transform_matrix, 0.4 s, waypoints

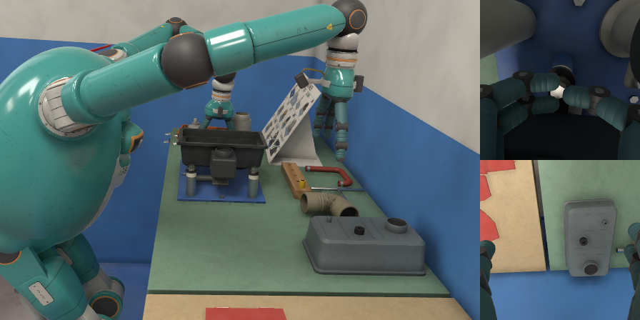R 589 -363 302, 0 0 -100, 0 100 0, 126, tips 0 -75 146, 12 74 147, -12 74 147. L 396 257 96, -6 3 -100, 100 1 -6, 2, tips 0 11 129, 12 -8 131, -12 -8 131. Base. Camera 316 -1290 572, 10 94 -32, 99 -8 7
right matrix: -1.000 0.001 0.001 0.589 0.001 1.000 -0.002 -0.363 -0.001 -0.002 -1.000 0.302; gripper: 0.126; thumb: 0.000 -0.075 0.146; index: 0.012 0.074 0.147; middle: -0.012 0.074 0.147
left matrix: -0.004 0.998 -0.062 0.396 1.000 0.005 0.029 0.257 0.030 -0.062 -0.998 0.096; gripper: 0.002; thumb: 0.000 0.011 0.129; index: 0.012 -0.008 0.131; middle: -0.012 -0.008 0.131
base: 0.000 0.000 0.000

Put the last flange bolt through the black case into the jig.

left matrix: -0.004 0.998 -0.062 0.396 1.000 0.006 0.028 0.257 0.029 -0.062 -0.998 0.093; gripper: 0.000; thumb: 0.000 0.009 0.128; index: 0.012 -0.006 0.129; middle: -0.012 -0.006 0.130
